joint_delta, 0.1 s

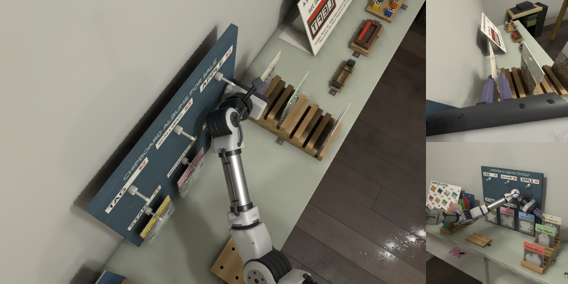R joints -16 59 48 72 -86 -67 -132, 889 -299 220, 16 -86 -49, -98 -17 -3, 11. Torso joints 685. Base. Camera 606 187 1162, 26 -27 -93, -73 -68 0

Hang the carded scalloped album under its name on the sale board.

R499499501503502501498489 B500500500
